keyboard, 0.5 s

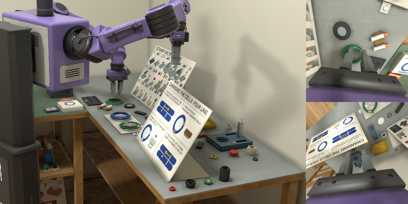R 104 404 1763, 0 100 0, -6 0 100, 28. L -157 675 2174, -2 100 3, -89 0 -46, 26. Base. Camera 742, 1 31 95, 100 -4 0

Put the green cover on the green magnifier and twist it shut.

L> a7 f24 w28 k1 l1
